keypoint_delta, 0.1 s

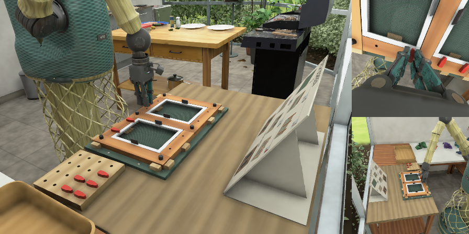R -144 420 921, -1 100 -1, -51 -1 -86, 13. Base. Camera 493, -3 48 88, 100 5 0

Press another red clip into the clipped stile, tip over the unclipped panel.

R502501511495500490508501512 B500500500
